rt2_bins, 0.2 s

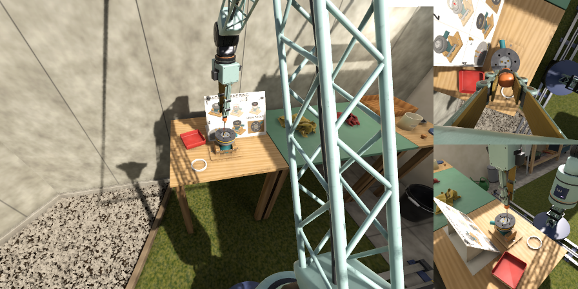R 829 10 311, 0 -1 -100, -97 -23 0, 31. Base. Camera 62 195 778, 73 -14 -67, -19 -98 0

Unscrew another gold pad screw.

0 128 128 128 128 128 189 223 128 128 128
